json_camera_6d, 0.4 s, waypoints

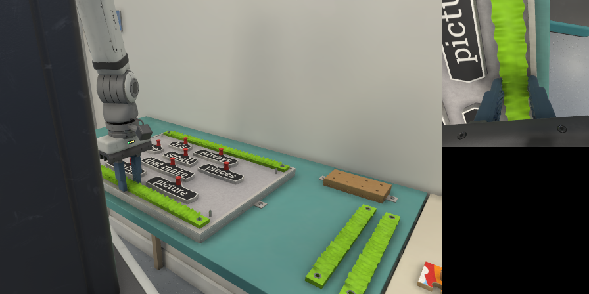R -213 83 751, 1 93 36, -64 28 -71, 29. Base. Camera 1183, 0 -93 -36
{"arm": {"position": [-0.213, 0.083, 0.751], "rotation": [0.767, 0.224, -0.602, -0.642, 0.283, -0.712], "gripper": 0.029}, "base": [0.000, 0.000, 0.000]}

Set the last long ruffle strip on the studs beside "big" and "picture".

{"arm": {"position": [-0.213, 0.084, 0.752], "rotation": [0.767, 0.222, -0.602, -0.642, 0.284, -0.713], "gripper": 0.039}, "base": [0.000, 0.000, 0.001]}
